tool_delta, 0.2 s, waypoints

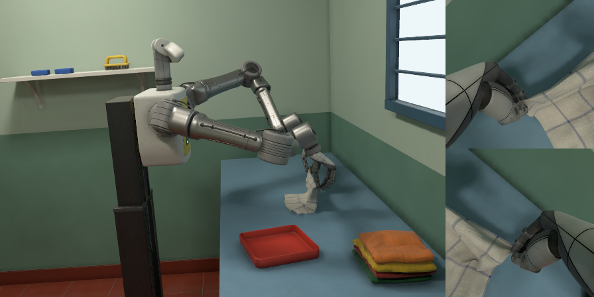R 357 564 1698, -22 98 -1, 98 22 4, 0, tips 18 44 133, 25 59 135, 7 62 135, -11 55 131. L 356 562 1934, -21 98 0, -98 -21 3, 0, tips 18 -44 133, 24 -60 135, 6 -61 135, -11 -57 131. Base. Camera 1482, -2 22 98, 100 7 0

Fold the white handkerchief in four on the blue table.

R499519509501501500501t500509497i499495498m500498499r500500500 L500480509499500500499t500494498i500504499m500502499 B500500500
